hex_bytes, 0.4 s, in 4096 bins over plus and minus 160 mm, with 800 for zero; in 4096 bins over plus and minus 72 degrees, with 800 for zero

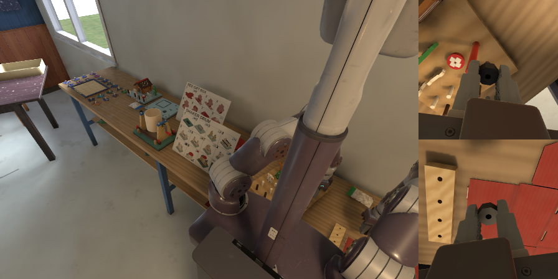R 669 888 431, 1 100 1, 94 0 -34, 22. L 469 813 576, 1 100 0, -23 0 -97, 22. Base. Camera 993, 0 65 76, 100 0 0

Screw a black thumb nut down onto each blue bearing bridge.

5506ED5017FD8067E1FF656D77349A7FA80A5CFFF0800800800
